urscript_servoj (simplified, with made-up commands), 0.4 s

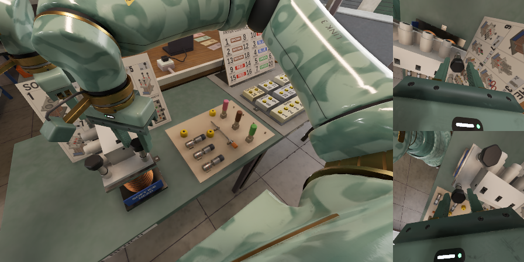R joints 120 21 -94 113 -103 103 -73, 384 -37 244, 0 0 -100, 74 67 0, 40. L joints 114 11 -98 65 -111 111 117, 575 58 246, 0 -1 -100, 99 17 0, 40. Torso joints 292. Base. Camera 150 -42 517, 54 -35 -76, -54 -84 0
right: servoj([2.0861, 0.3651, -1.6488, 1.9809, -1.8034, 1.7919, -1.2779])
right: rq_move(162)
left: servoj([1.9827, 0.1915, -1.7053, 1.1338, -1.9368, 1.9418, 2.0347])
left: rq_move(162)
set_torso([0.292])
set_base([0.000, 0.000, 0.0000])

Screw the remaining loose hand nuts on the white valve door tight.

right: servoj([2.1239, 0.3623, -1.6905, 1.9804, -1.7548, 1.7432, -2.0345])
right: rq_move(208)
left: servoj([1.9534, 0.1917, -1.6526, 1.1308, -2.0069, 1.9886, 2.7793])
left: rq_move(208)
set_base([0.000, 0.000, 0.0001])
